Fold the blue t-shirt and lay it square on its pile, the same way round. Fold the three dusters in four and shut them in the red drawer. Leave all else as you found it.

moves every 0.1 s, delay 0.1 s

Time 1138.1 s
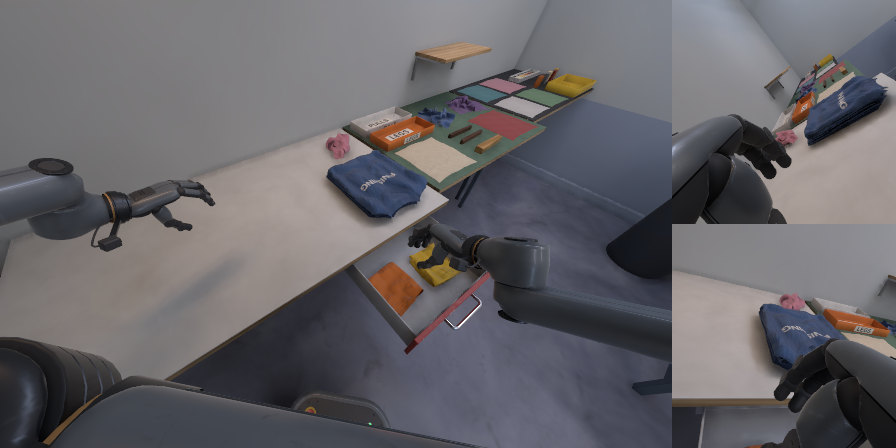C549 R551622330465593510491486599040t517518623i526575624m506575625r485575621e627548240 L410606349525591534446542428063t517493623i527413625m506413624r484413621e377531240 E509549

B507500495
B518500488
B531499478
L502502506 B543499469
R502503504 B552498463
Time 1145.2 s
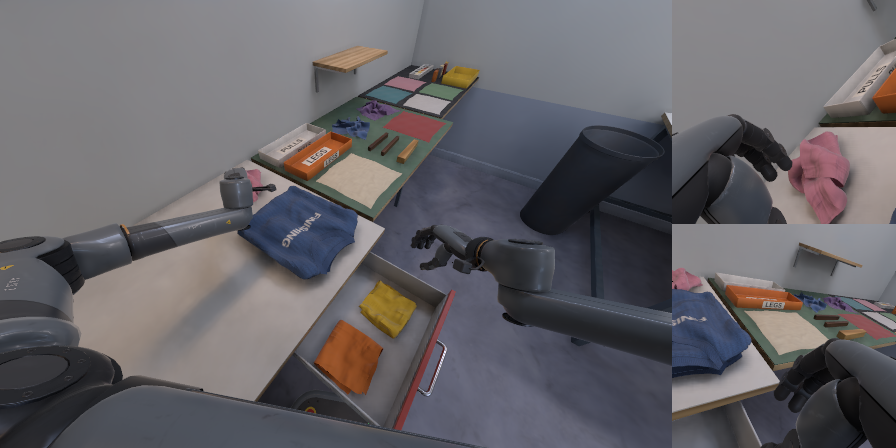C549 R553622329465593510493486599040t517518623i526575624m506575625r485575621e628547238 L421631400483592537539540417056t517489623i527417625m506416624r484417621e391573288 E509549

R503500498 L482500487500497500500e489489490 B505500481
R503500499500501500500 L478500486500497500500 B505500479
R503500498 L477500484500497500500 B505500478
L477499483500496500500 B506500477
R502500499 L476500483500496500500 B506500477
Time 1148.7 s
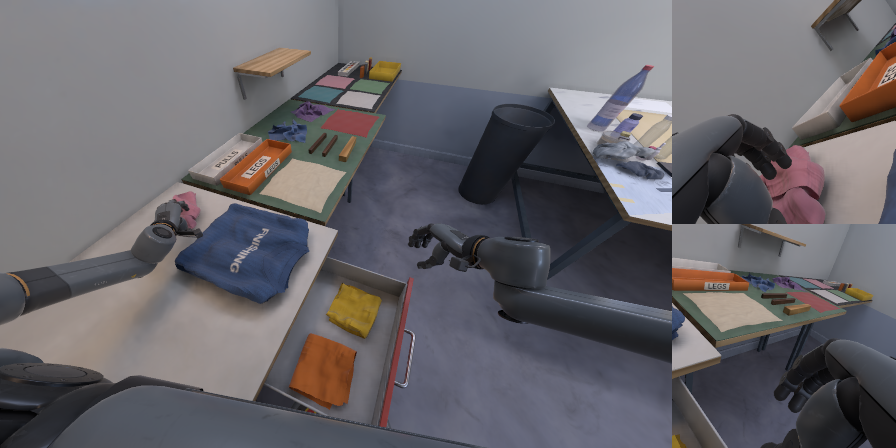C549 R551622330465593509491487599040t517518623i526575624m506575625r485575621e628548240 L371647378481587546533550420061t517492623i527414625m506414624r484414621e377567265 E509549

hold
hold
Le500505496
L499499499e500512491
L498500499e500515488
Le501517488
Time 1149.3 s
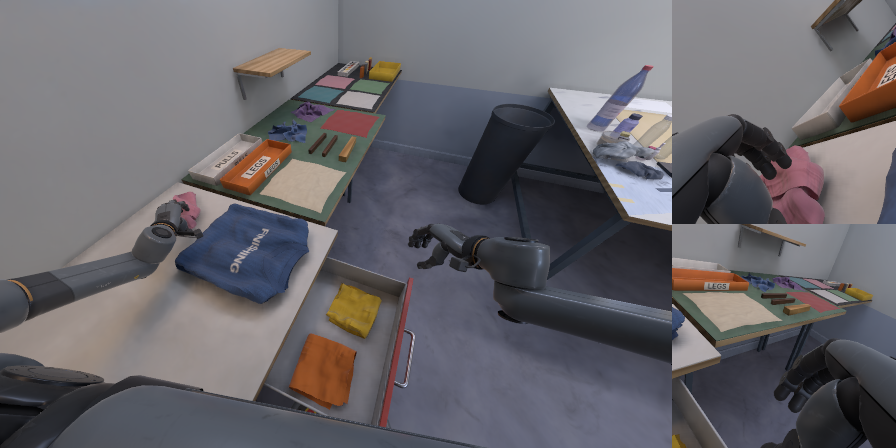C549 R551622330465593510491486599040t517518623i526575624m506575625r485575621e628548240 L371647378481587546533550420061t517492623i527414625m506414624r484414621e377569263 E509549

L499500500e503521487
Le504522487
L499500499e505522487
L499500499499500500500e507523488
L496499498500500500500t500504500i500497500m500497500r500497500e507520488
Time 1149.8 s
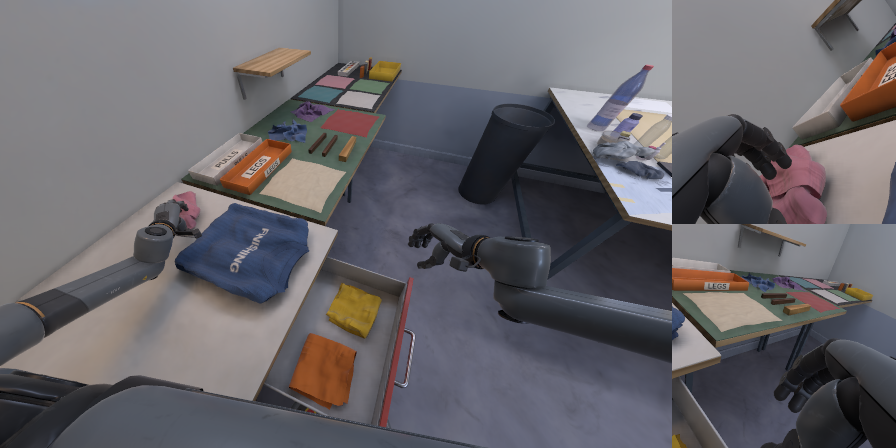C549 R551622330465593509491487599040t517518623i526575624m506575625r485575621e628548240 L371647378481587546533550420061t517492623i527414625m506414624r484414621e379579257 E509549

L489496496502503501500i500496500m500496500r500496500e504513487
L483494495503506501500t500504500e502509486
L481495496502507501500e505514488
L482498499502506501500i500499500e511522492
L483501503502505501500
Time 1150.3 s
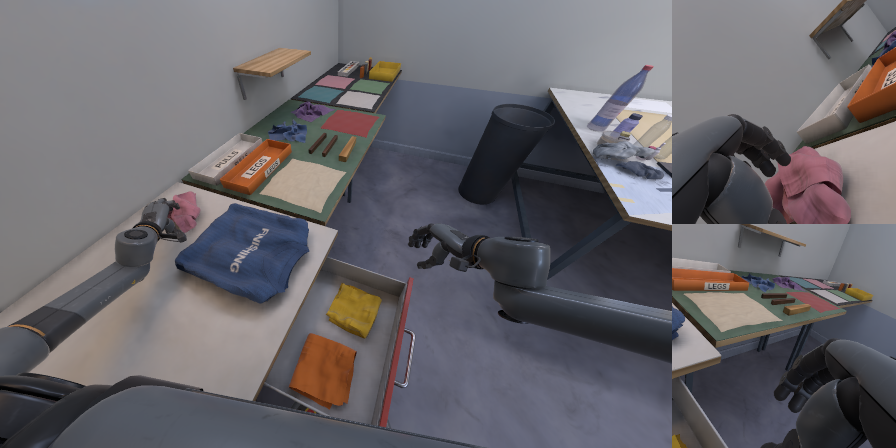C549 R551622330465593510491486599040t517518623i526575624m506575625r485575621e628548240 L365645377484585550525552419069t517496623i527411625m506410624r484410621e382587250 E509549

L484504507501503500500
L486507509501503500500
L486507509501503500500
L487509507500502500500
L490507506500502501500
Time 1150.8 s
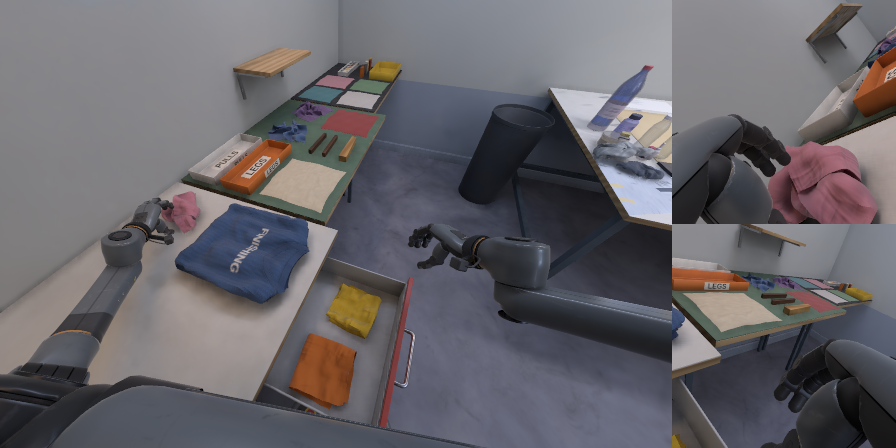C549 R551622330465593510491487599040t517518623i526575624m506575625r485575621e628548239 L357648381488584552520554418070t517497623i527410625m506410624r484410621e393603254 E509549

L495506505
L497504505
L499503506
L501503505
L501501503
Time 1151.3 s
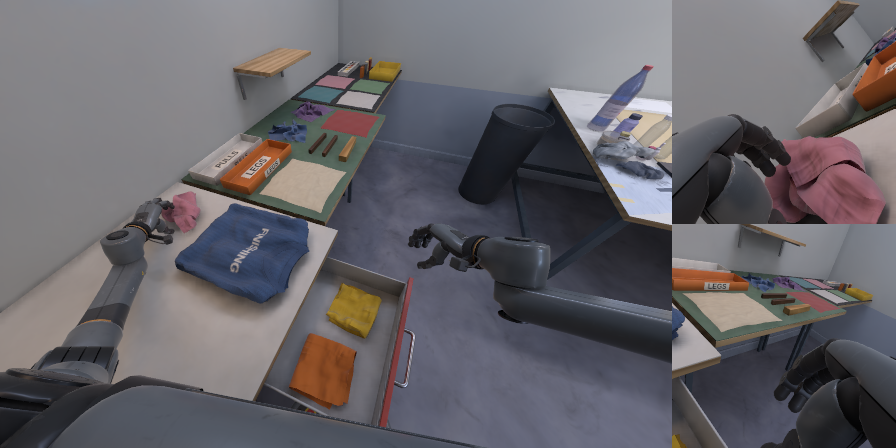C549 R551622330465593510491486599040t517518623i526575624m506575625r485575621e628548240 L355651384488584553518554418070t517497623i527410625m506410624r484410621e399606261 E509549

L500500501
hold
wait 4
L500499500
hold
hold
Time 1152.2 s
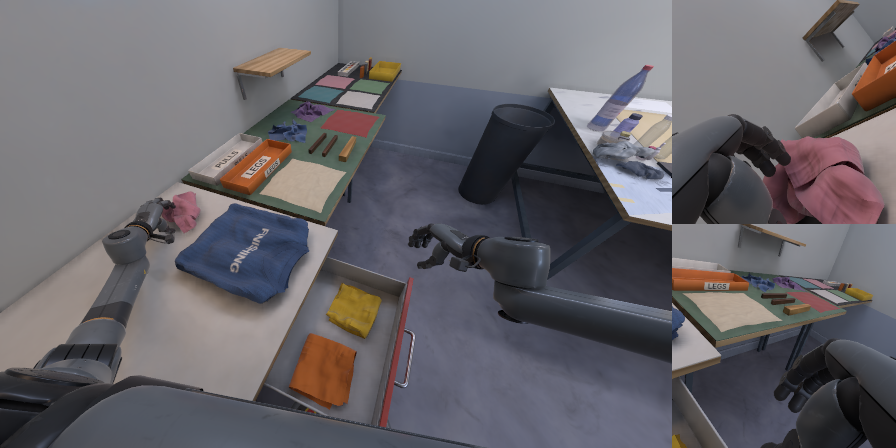C549 R551622330465593510491487599040t517518623i526575624m506575625r485575621e628548240 L355651385488584553518554418070t517497623i527410625m506410624r484410621e399606262 E509549

L504500498
L507500496
L506500495
L505499497
L504500500
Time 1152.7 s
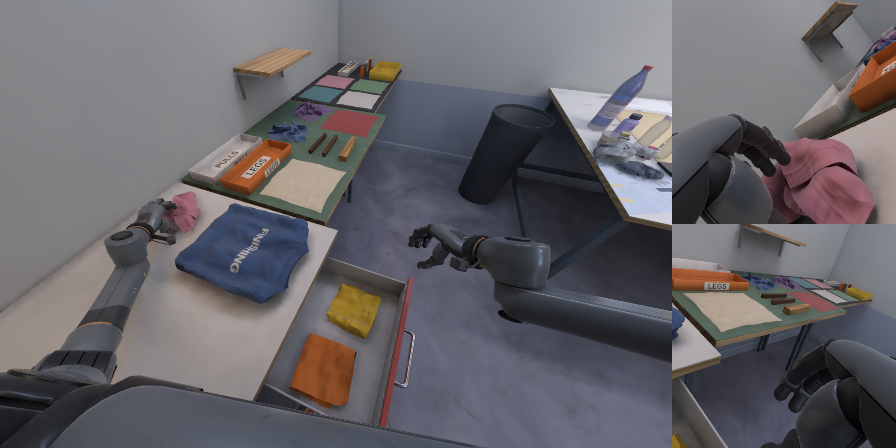C549 R551622330465593509491487599040t517518623i526575624m506575625r485575621e628548240 L357651384488584553518554418070t517497623i527410625m506410624r484410621e399607259 E509549

L503500503
L504500506
L505500508
L506500509
L506500509
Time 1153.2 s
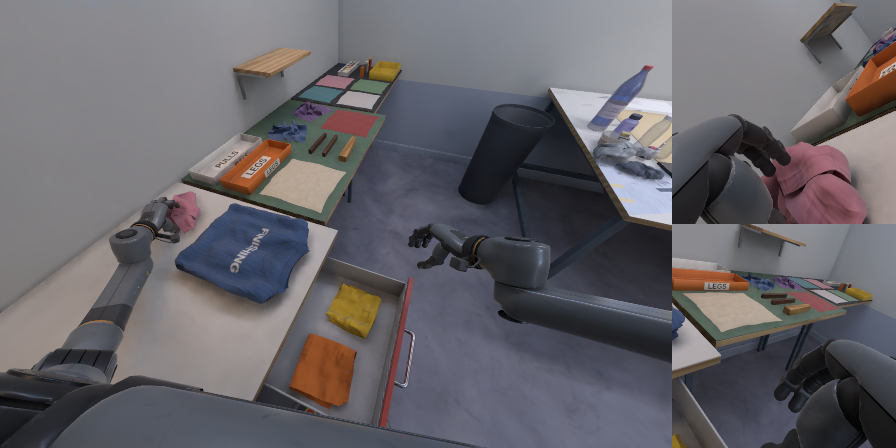C549 R551622330465593510491486599040t517518623i526575624m506575625r485575621e628548240 L360651386488584553518554418070t517497623i527410625m506410624r484410621e399606261 E509549

L504500506
L503499504t500497500i500503500m500503500r500503500
L503499501t500493500i500504500m500502500r501506500
L504498498t500497500i500502500m500502500r500502500
L504498496
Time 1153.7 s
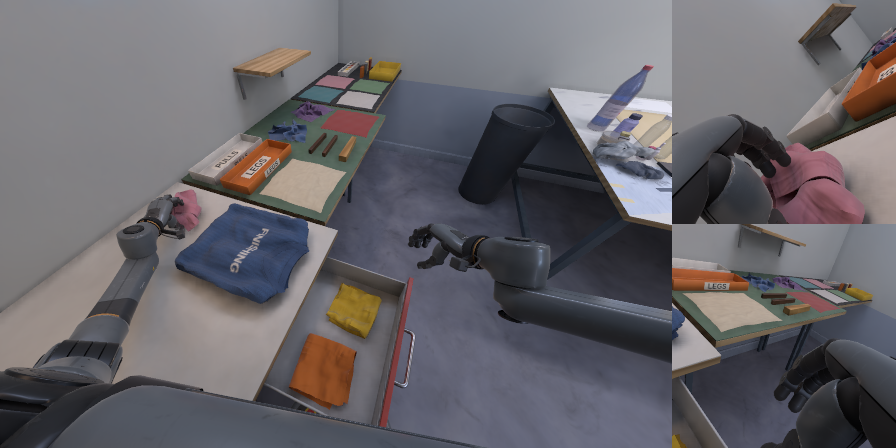C549 R551622330465593509491487599040t517518623i526575624m506575625r485575621e628548240 L361650388488584553518554418065t517494623i527413625m506412624r484413621e399606263 E509549

L504497495t500498500i500503500m500503500r500503500
L504497495t500495500i500505500m500505500r500505500
L503497496i500505500m500505500
L502498496501500499500i500502500m500501500r500504500
L501498497t501487499i499507500m500503500r500505500
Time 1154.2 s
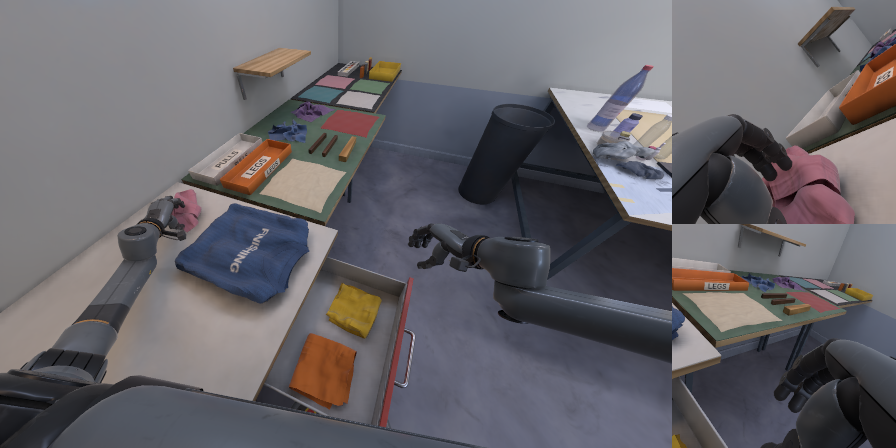C549 R551622330465593510491487599040t517518623i526575624m506575625r485575621e628548240 L363649386488584553518554418055t517489623i527418625m506417624r484418621e396604259 E509549

L501499498t500497500i500502500m500501500r500502500
Lt500502500i500499500m500502500r500498500
hold
Li500499500
L501497502499501500500t500497500i500503500m500502500r500503500
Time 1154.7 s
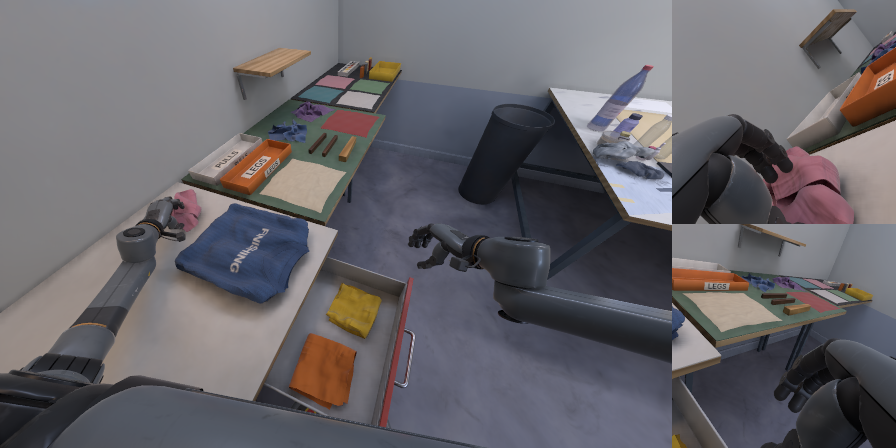C549 R551622330465593510491486599040t517518623i526575624m506575625r485575621e628548240 L364649385488584553518555418050t517486623i527419625m506419624r484419621e396605257 E509549

L507490506497501499500i500502500m500501500r500505500
L508490502494500498500t501484498i499508499m500504499
L509494499493499498500t500498500i500503500m500504500
L504498495492498498500t501490499i499507500m500504500e473438515
L503500496491498498500t500506501i500499501m500501501
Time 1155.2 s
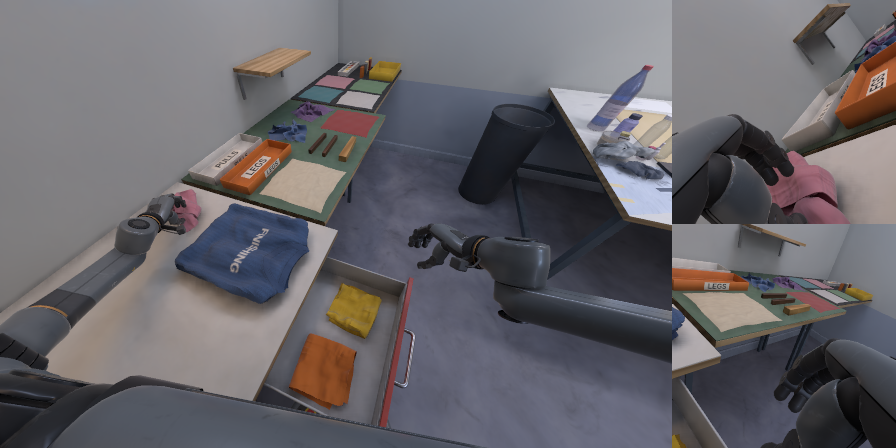C549 R551622330465593510491486599040t517518623i526575624m506575625r485575621e628548240 L366646386490588547520548415036t517477623i526425624m506423624r485424621e383587260 E509549

L500501495490497498500t500503500i500501500m500502500r500502500
L501504496488497497500t499505501i500499500m500502500
L501505496486496496500
L501509496484496495500
L501512496484496495500
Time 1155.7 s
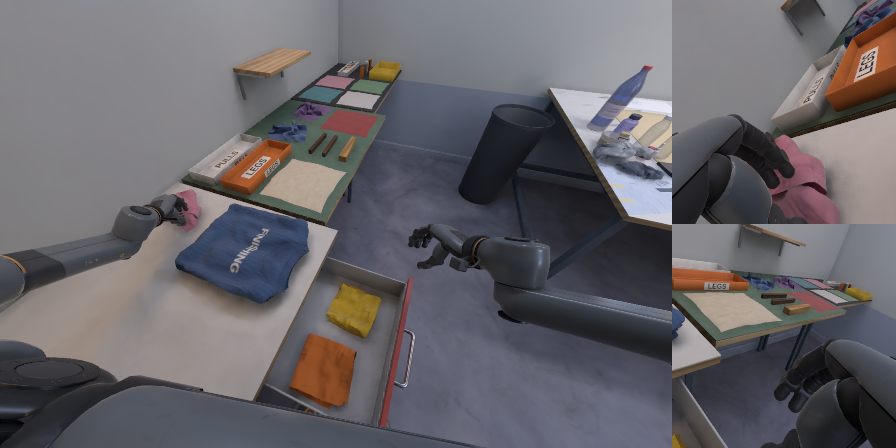C549 R551622330465593510491486599040t517518623i526575624m506575625r485575621e628548240 L367647383493596526529527408038t517481624i526426625m506426624r485425621e380559274 E509549

L501513497485496496500
L501513498486496496500
L501511499491498498500
L500509499496499500500
L500509498
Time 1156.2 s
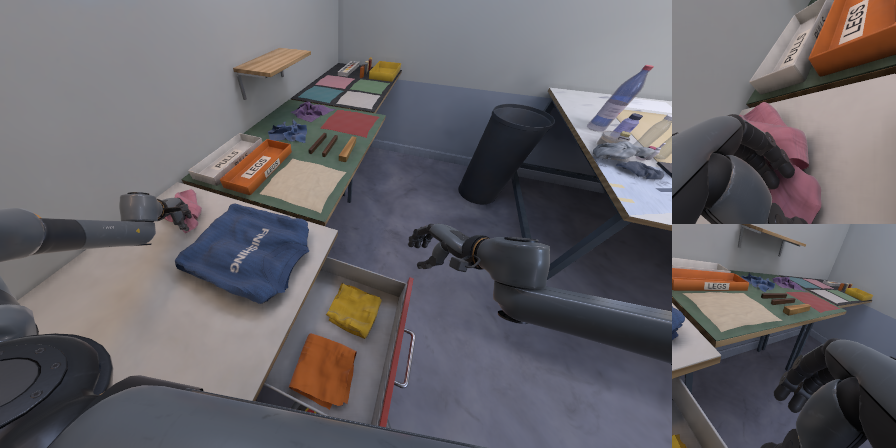C549 R551622330465593510491487599040t517518623i526575624m506575625r485575621e627548239 L367652382498600506534506406038t517481624i526426625m506426624r485425621e385551285 E509549

L500509499
L501509501
L501508501
L500505501
hold
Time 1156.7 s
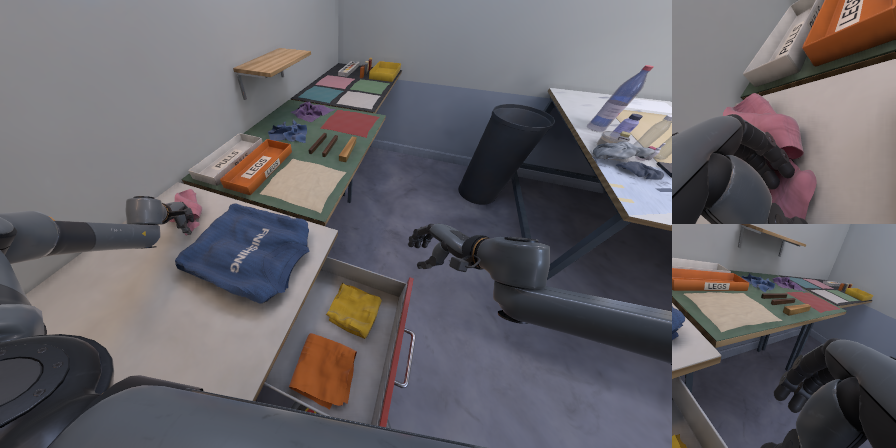C549 R551622330465593510491486599040t517518623i526575624m506575625r485575621e628548240 L367656382498600505535505406038t517481624i526426625m506426624r485425621e386555286 E509549

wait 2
Lm500499501
Lt500496500i500503500m500502501r500503500
Lt501495499i500502500m500501500r501506500
Lt501485497i499508499m500504499r501506500
Lt502481495i499511497m500506498r500505500
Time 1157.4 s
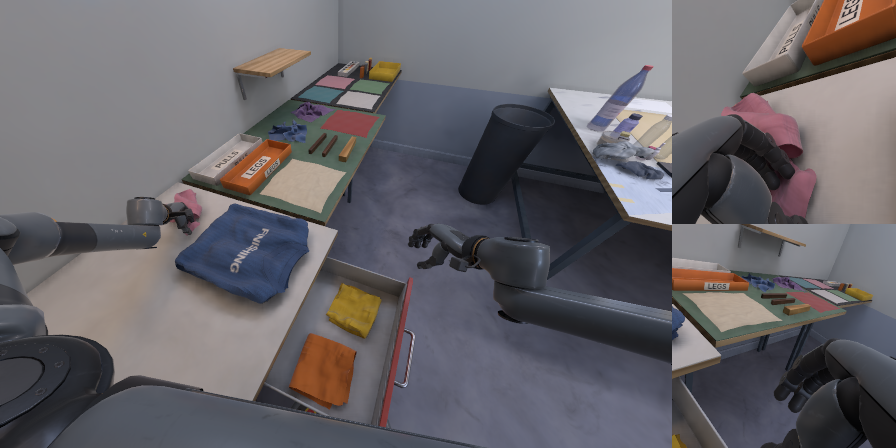C549 R551622330465593510491486599040t517518623i526575624m506575625r485575621e627548240 L367656382498600505535505406034t517478624i526428625m506427625r485429621e386555286 E509549

L500501499t501484496i499510498r500503500
Lt501487496i499509498m500505499r500504500
Lt502483494i499511497m500507499
Lt502483492i499512496m500508498r500504500
Lt502482491i499513495m500508498r500504500
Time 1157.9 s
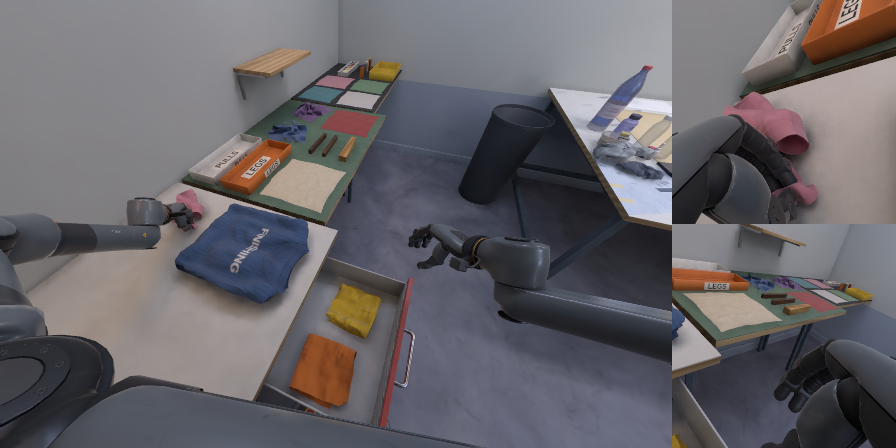C549 R551622330465593510491487599040t517518623i526575624m506575625r485575621e628548240 L367657381498600505535505406001t518456618i525441622m506436623r486435621e386555286 E509549

Lt502481491i499515495m500506499r500504500
Li499516494m500505499r500503500
Lt503480490i499518494m500506499r500503500
Lt503479489i498519493m500506498r500504500
Li498520493m500507498
Lt503478488i498520492r500503500
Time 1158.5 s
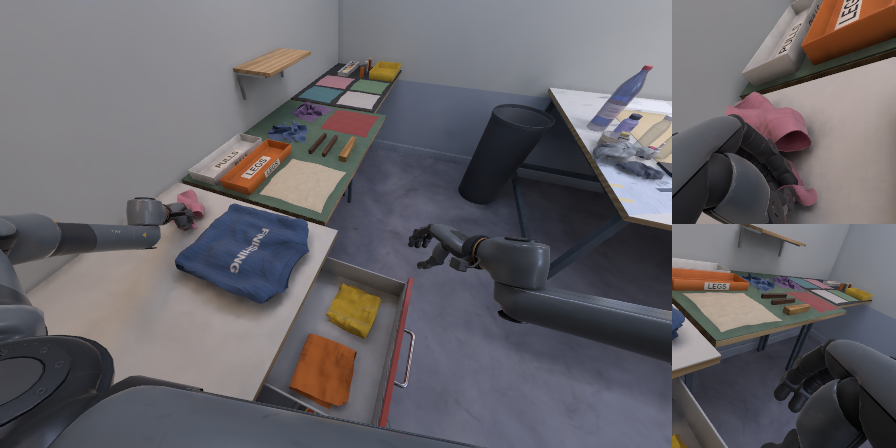C549 R551622330465593510491486599040t517518623i526575624m506575625r485575621e628548240 L367657382498600505535505406000t518454619i525440624m506443622r487443621e386555286 E509549

Lt503477487i498521491m500507497r500502500
Lm500508497r500502500
Lt504476487
hold
Li498522491r500501500
hold
Lt504475486m500508496
Lr500501500
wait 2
L500497499501500500500i498523490
L500492499502500500500
L499489500502500501500
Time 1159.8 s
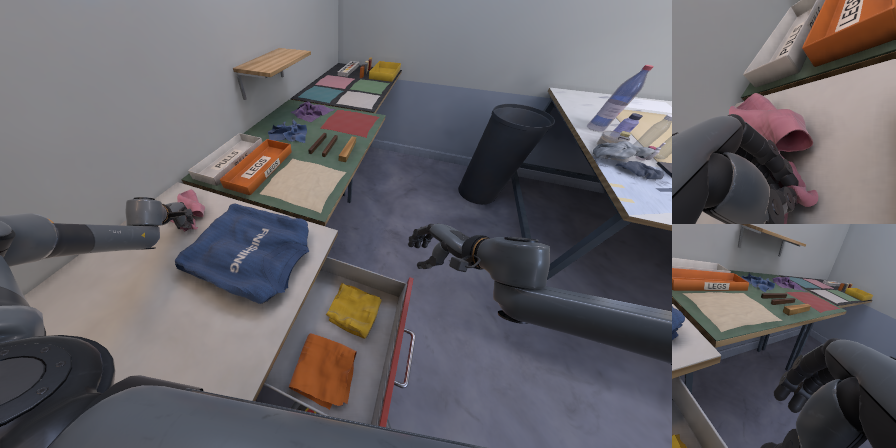C549 R551622330465593509491487599040t517518623i526575624m506575625r485575621e628548240 L367656381498600506535506406000t518454620i525441625m506444623r487447621e385555285 E509549

L499486500503500501500m500508496
R500500500 L501485499504500501500
L500483498504500502500
L501482497505500502500
L500481495505500502500
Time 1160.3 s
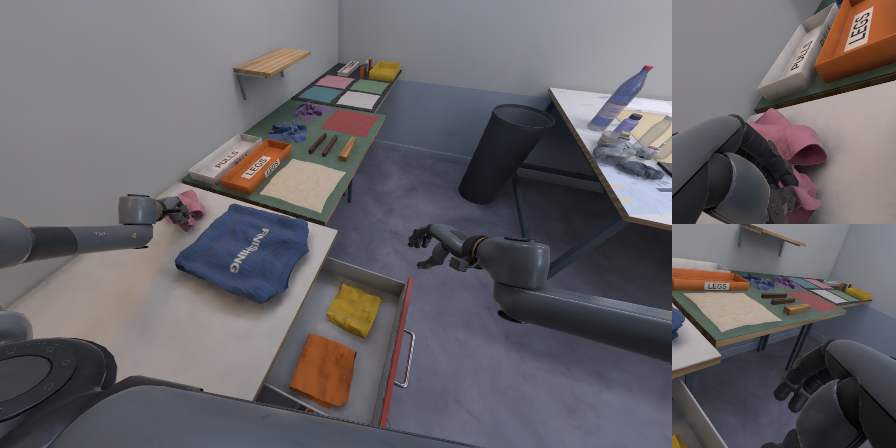C549 R551622330465593509491487599040t517518623i526575624m506575625r485575621e628548240 L367648381495599512535513407000t518454620i525441625m506444623r487447621e382552280 E509549

L500479494505500501500
L501479494505500501500
L501486496
L500495499501500500500
L500500501
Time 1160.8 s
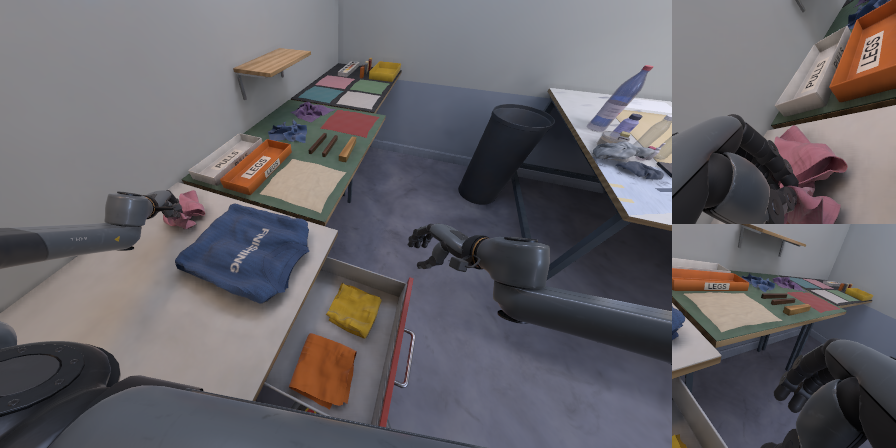C549 R551622330465593510491486599040t517518623i526575624m506575625r485575621e628548240 L367639379493598519534520408000t518454620i525441625m506444623r487447621e379548273 E509549

hold
hold
hold
L500500498
hold
hold
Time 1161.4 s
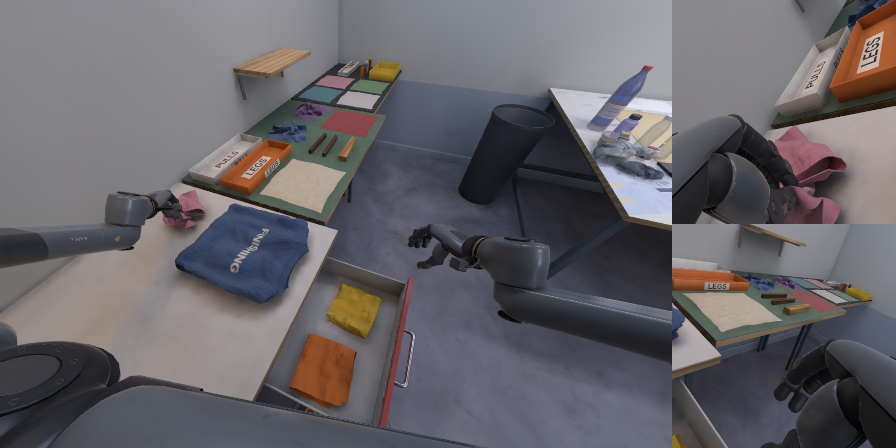C549 R551622330465593510491486599040t517518623i526575624m506575625r485575621e628548240 L367639378493598519534520408000t518454620i525441625m506444623r487447621e379548272 E509549

hold
Le499503498
Le497508494
L499500499e496511492
Le496511492
Le497510494
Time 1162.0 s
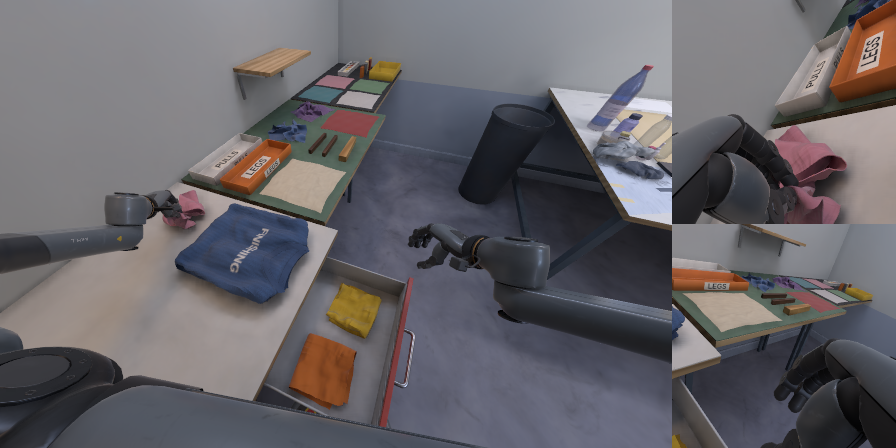C549 R551622330465593510491487599040t517518623i526575624m506575625r485575621e628548240 L367639378493598519534520408000t518454620i525441625m506444623r487447621e378550270 E509549

Re500500500 Le498511493
Le498513492
L500500499e498514490
L500500499e498517491
Le499518491
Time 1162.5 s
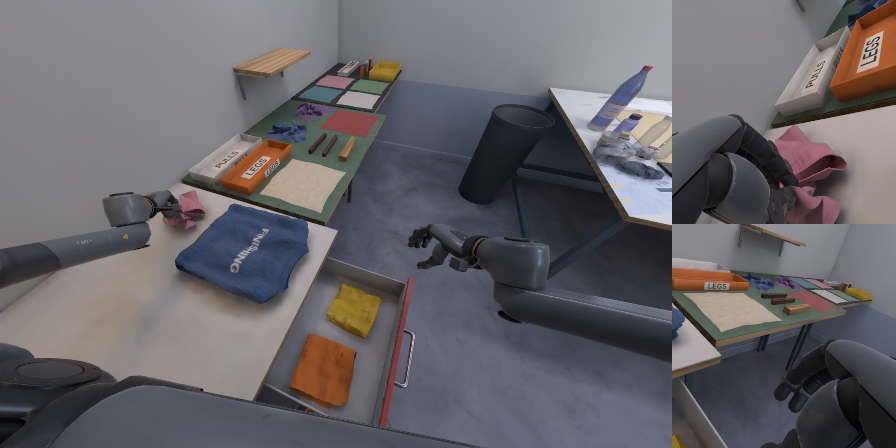C549 R551622330465593509491487599040t517518623i526575624m506575625r485575621e628548240 L367640378493598519534521408000t518454620i525441625m506444623r487447621e376557266 E509549

Le499520491
Le500521492
L500500499e502526489
Le504528489
L499501499499500500500e506530491
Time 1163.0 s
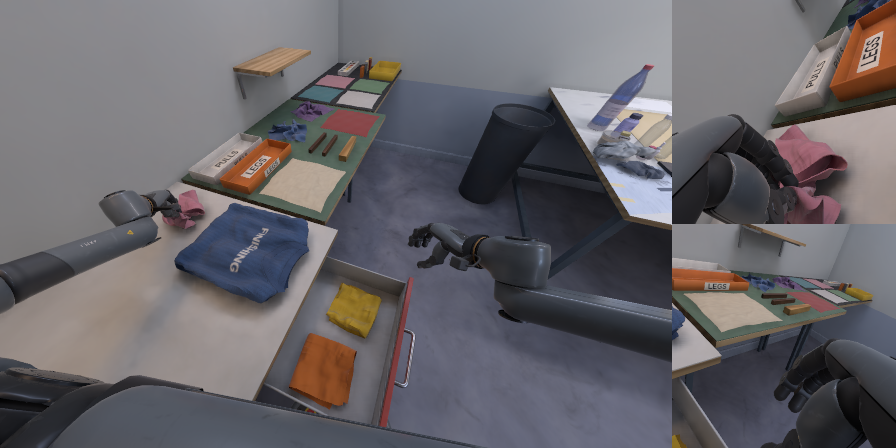C549 R551622330465593510491487599040t517518623i526575624m506575625r485575621e628548240 L367639378493598520534521408000t518454620i525441625m506444623r487447621e376568261 E509549

L500500500e508531493
L500500499e511534493
L499500499e514535494
Le517536497
L499498499e520534499
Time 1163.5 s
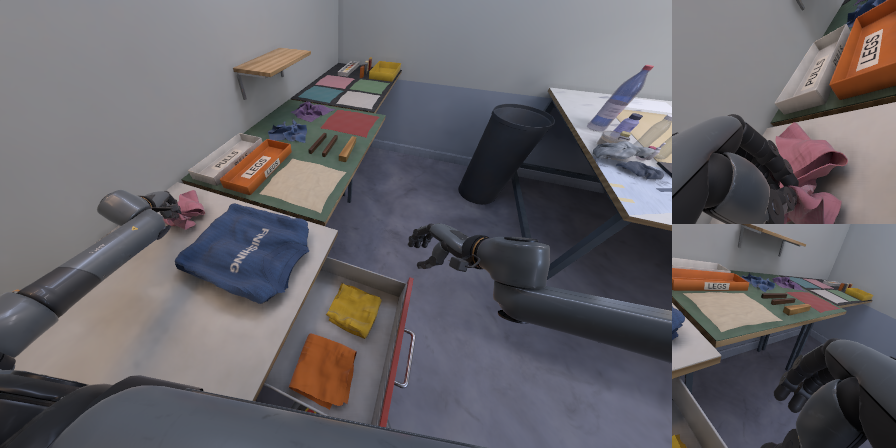C549 R551622330465593509491487599040t517518623i526575624m506575625r485575621e628548240 L367639378493598519534520408000t518454620i525441625m506444623r487447621e381585257 E509549

L497484499501500501500e510517498
L495465498502501501500e496495495
L493454496503502501500
L493452494503502501500
L493454492503502501500
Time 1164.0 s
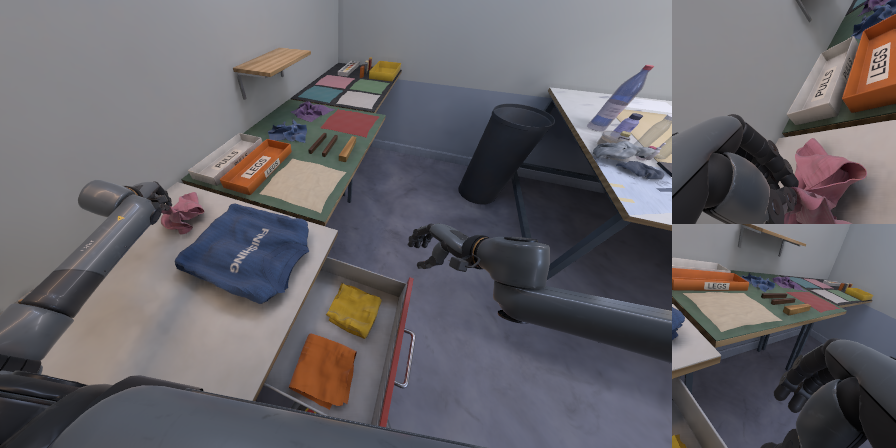C549 R551622330465593509491487599040t517518623i526575624m506575625r485575621e628548240 L365627377492597522533524408000t518454620i525441625m506444623r487447621e384590254 E509549

L493455491503502502500
L494456490502502501500
L495457489502502501500
L495457486502502501500
L495458483502503501500
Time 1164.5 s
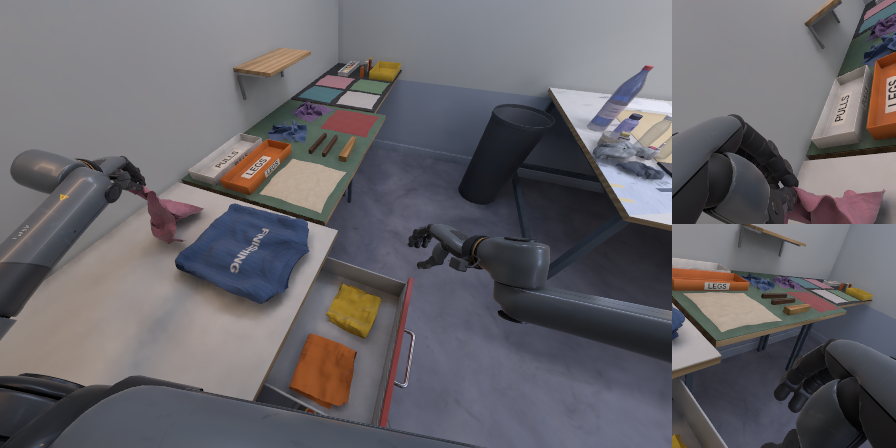C549 R551622330465593509491487599040t517518623i526575624m506575625r485575621e628548240 L361601372491596528529529409000t518454620i525441625m506444623r487447621e378580247 E509549

L495459481502503500500
L494460479502502500500e495488485
L494461478502502501500
L495463478502502501500
L496465478501502501500
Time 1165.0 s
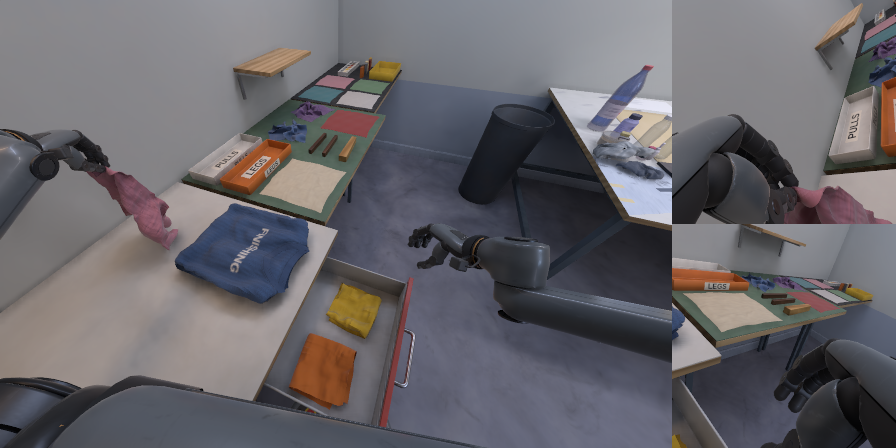C549 R551622330465593509491487599040t517518623i526575624m506575625r485575621e628548240 L358580363491594532525533409000t518454620i525441625m506444623r487447621e376575241 E509549

L498466477500502502500
L499467475500502503500
L500469473500501503500
L501470471500501503500
L502471470500501503500
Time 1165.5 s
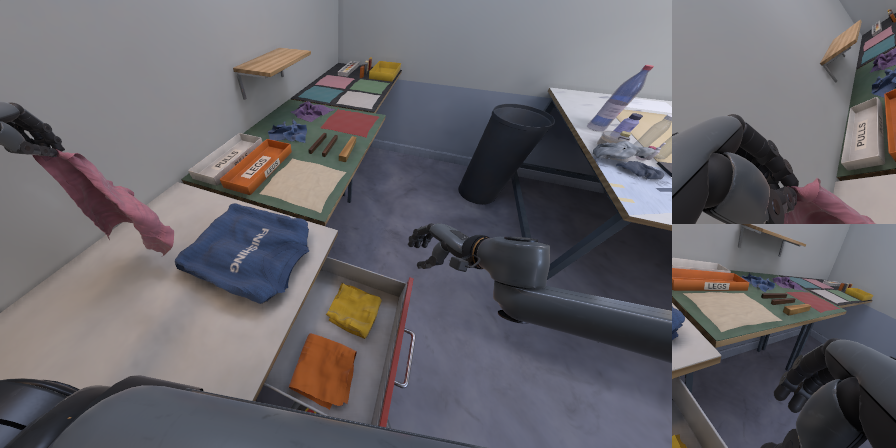C549 R551622330465593509491487599040t517518623i526575624m506575625r485575621e628548240 L357562350488593534521536409000t518454620i525441625m506444623r487447621e376574236 E509549

L504472469500501503500e501500489
L504474469500501503500e501499489
L503483478
L501493491500501500500
L500499500
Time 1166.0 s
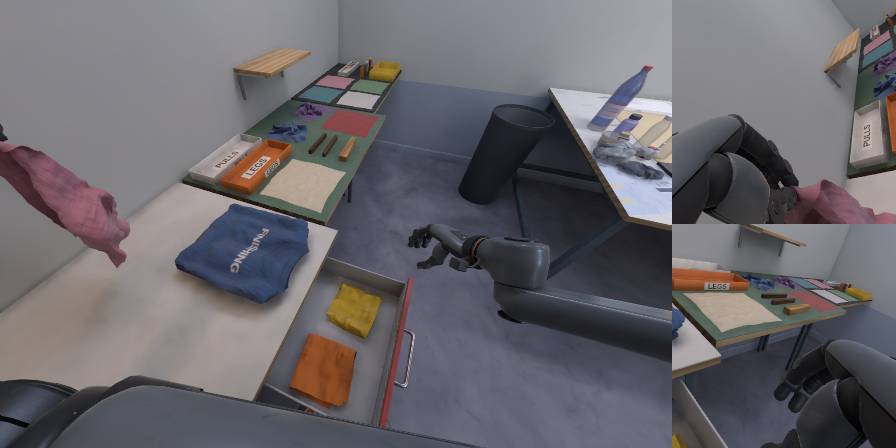C549 R551622330465593510491486599040t517518623i526575624m506575625r485575621e627548240 L358548335484592535517538409000t518454620i525441625m506444623r487447621e376575231 E509549

hold
hold
L501500500
hold
hold
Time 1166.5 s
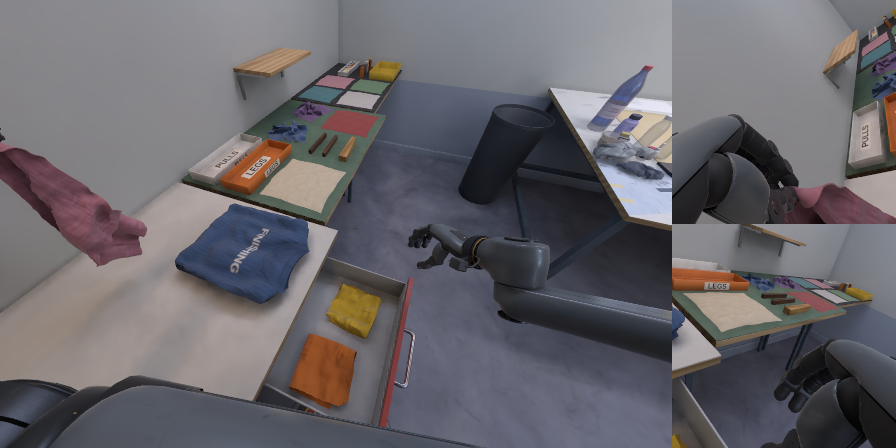C549 R551622330465593509491487599040t517518623i526575624m506575625r485575621e628548240 L358548334485592535517537409000t518454620i525441625m506444623r487447621e376575231 E509549

hold
hold
hold
hold
hold
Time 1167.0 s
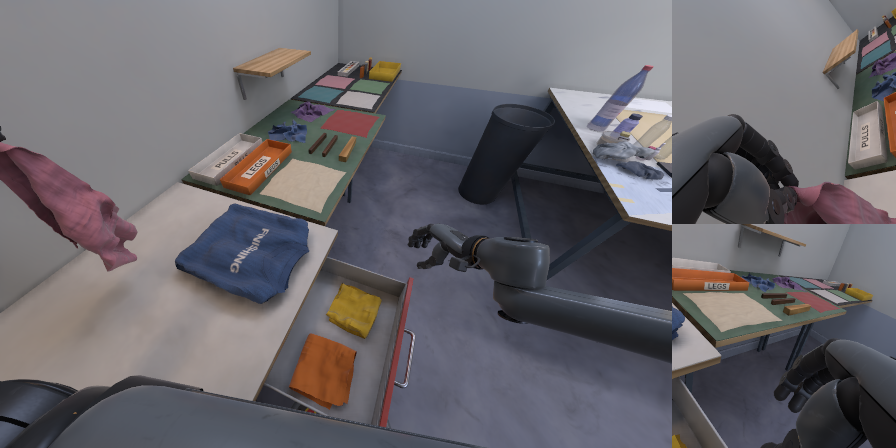C549 R551622330465593509491487599040t517518623i526575624m506575625r485575621e628548240 L358548334485592535517537409000t518454620i525441625m506444623r487447621e376575231 E509549

hold
hold
hold
hold
hold
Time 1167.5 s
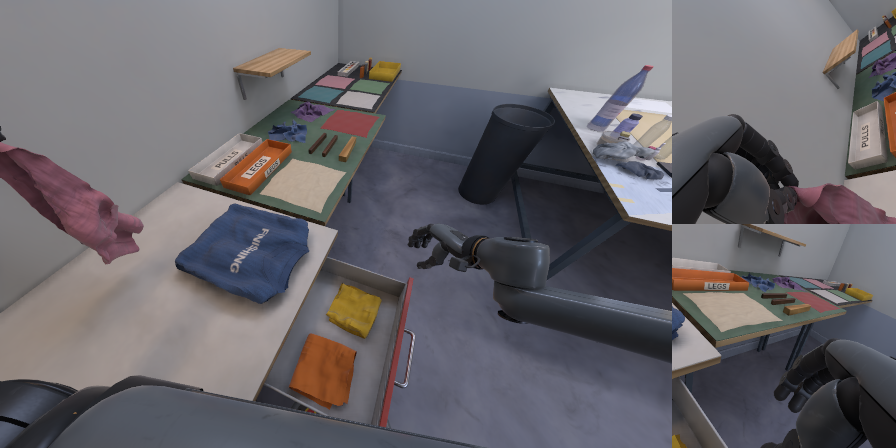C549 R551622330465593510491487599040t517518623i526575624m506575625r485575621e628548240 L358548334485592535517537409000t518454620i525441625m506444623r487447621e376575231 E509549

hold
hold
hold
hold
hold
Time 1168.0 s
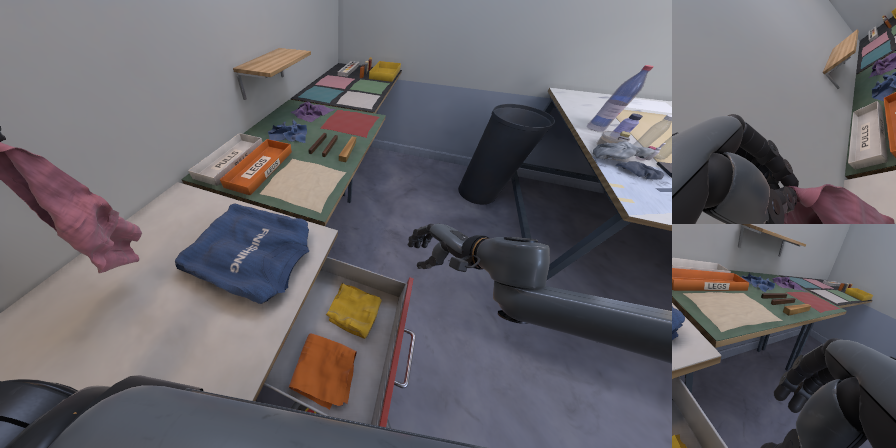C549 R551622330465593510491487599040t517518623i526575624m506575625r485575621e628548240 L358548334485592535517537409000t518454620i525441625m506444623r487447621e376575231 E509549

hold
hold
hold
hold
hold
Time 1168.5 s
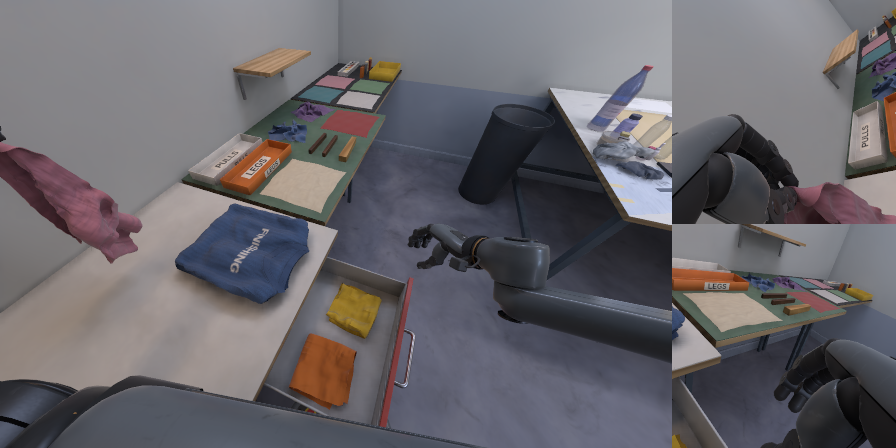C549 R551622330465593510491487599040t517518623i526575624m506575625r485575621e628548240 L358548334485592535517537409000t518454620i525441625m506444623r487447621e376575231 E509549

B499500502
B497500514
B493500532
R499499499 L499499497 B489499551
R497498499 L497500496 B486499562
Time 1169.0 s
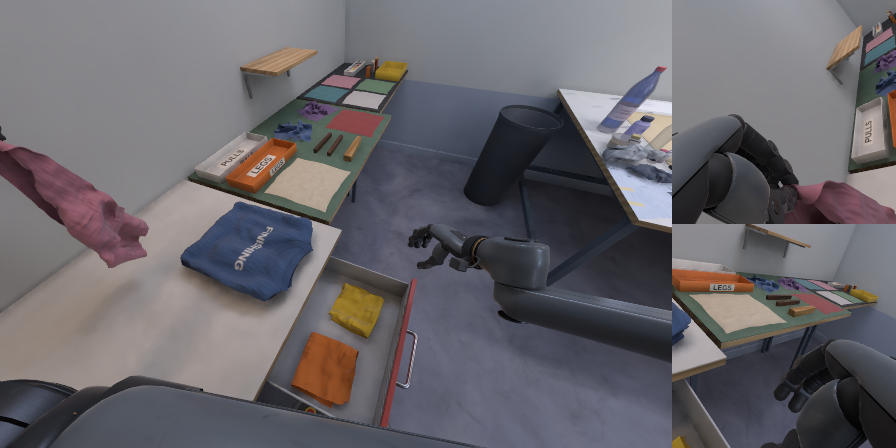C549 R551622330464593509491487599040t517518623i526575624m506575625r485575621e627548239 L358548334484592535517537409000t518454620i525441625m506444623r487447621e376575230 E509549

B485499565
B486499561
B488499552
B491500537
B495500518
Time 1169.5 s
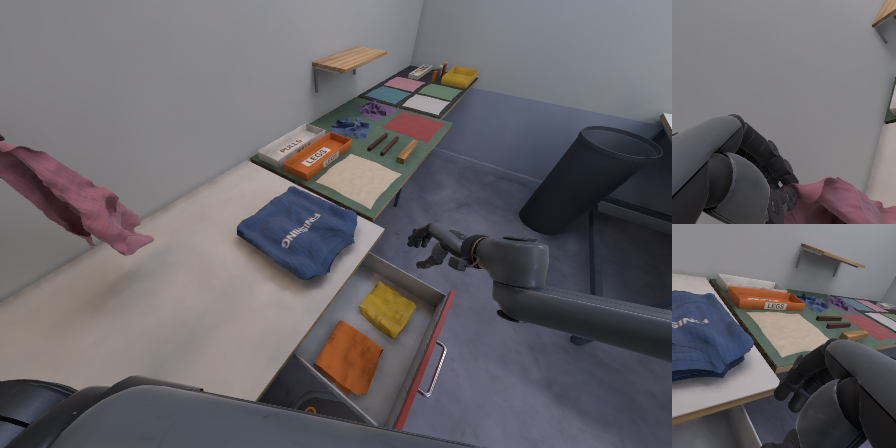C549 R551622330465593510491486599040t517518623i526575624m506575625r485575621e628548240 L358548334485592535517538409000t518454620i525441625m506444623r487447621e377575231 E509549

R502501500 L502500502 B496500506
L502500503 B488500507
B475500515
B462499525
L497497490 B451498533
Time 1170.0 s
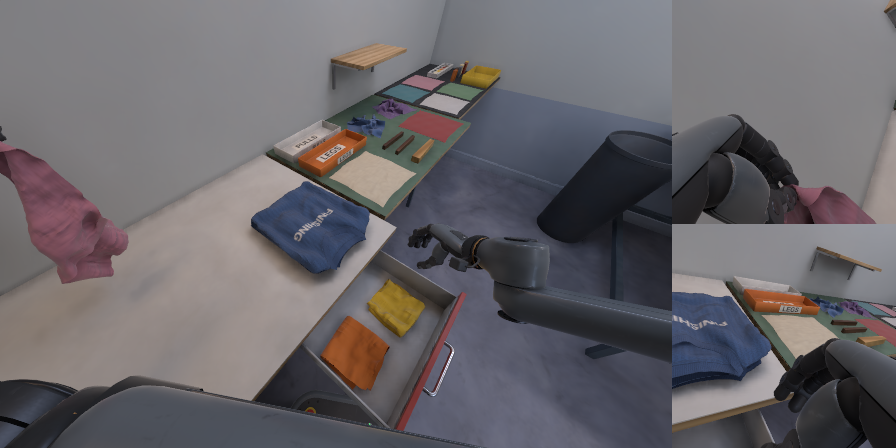C549 R551623329464593509491487599040t517518623i526575624m506575625r485575621e627548237 L358549334485593534517537408000t518454620i525441625m506444623r487447621e376575229 E509549

L497498492 B443498538
R499499498 B439498538
B437498538
B437497540
B441498538
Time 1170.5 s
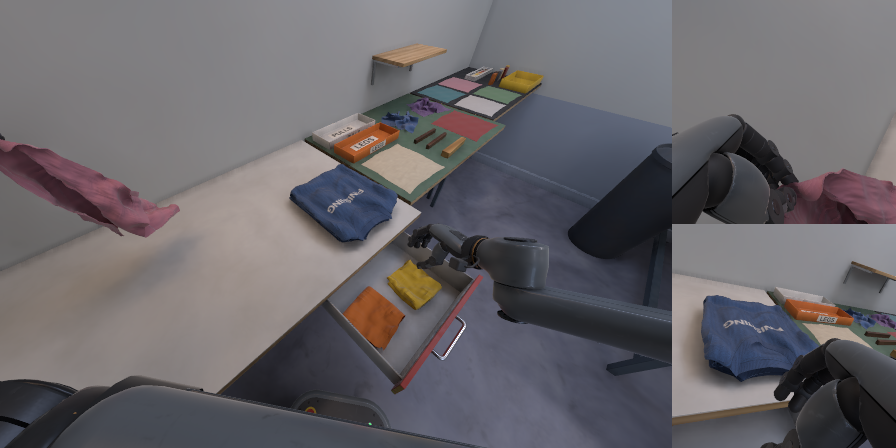C549 R551622330465593509491487599040t517518623i526575624m506575625r485575621e628548240 L358548334485592535517537409000t518454620i525441625m506444623r487447621e377575231 E509549

B447498533
B455499526
B465499521
B477499513
R502501503 L502501505 B490499506
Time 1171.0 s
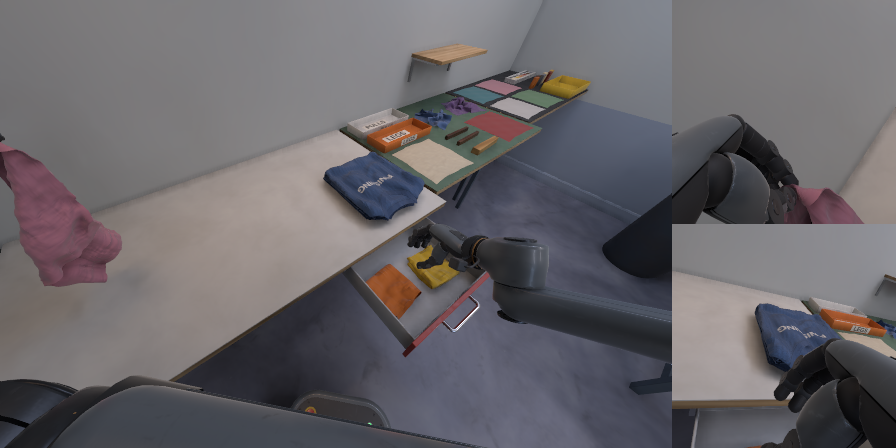C549 R551622330465593510491486599040t517518623i526575624m506575625r485575621e628548241 L358548334485592536517538409000t518454620i525441625m506444623r487447621e377575232 E509549

hold
L501501505
hold
hold
hold
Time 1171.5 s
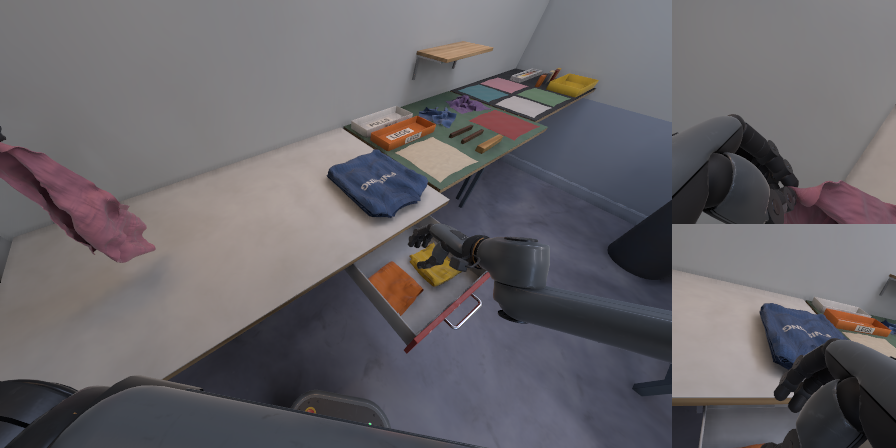C549 R551622329465593509491487599040t517518623i526575624m506575625r485575621e627548239 L358548334485592535517537409000t518453620i525441625m506444623r487447621e376575230 E509549

B500500500
hold
hold
hold
hold
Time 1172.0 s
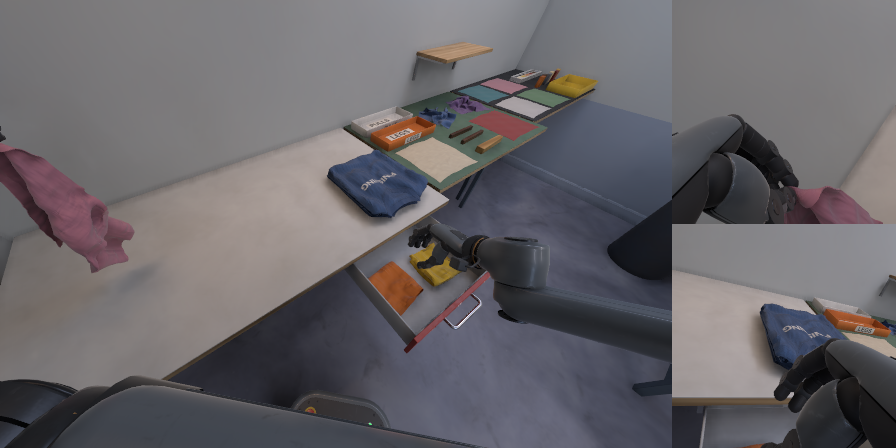C549 R551622330465593509491487599040t517518623i526575624m506575625r485575621e628548239 L358548334485592535517537409000t518453620i525441625m506444623r487447621e376575231 E509549

hold
hold
hold
hold
hold
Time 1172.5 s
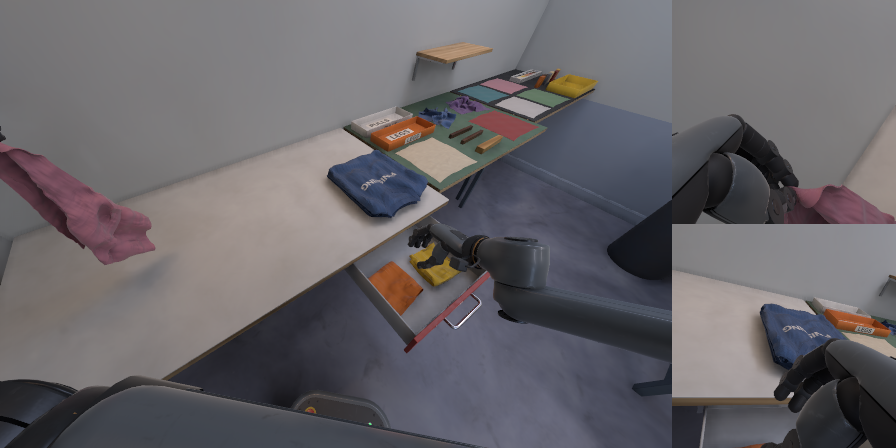C549 R551622330465593509491487599040t517518623i526575624m506575625r485575621e628548240 L358548334485592535517537409000t518453620i525441625m506444623r487447621e376575231 E509549

hold
hold
hold
hold
hold
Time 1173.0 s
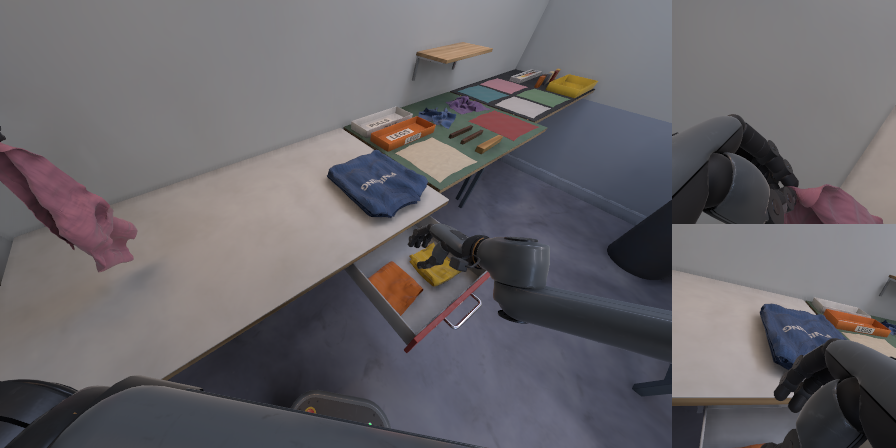C549 R551622330465593510491487599040t517518623i526575624m506575625r485575621e628548240 L358548334485592535517537409000t518453620i525441625m506444623r487447621e376575231 E509549

hold
hold
hold
hold
hold
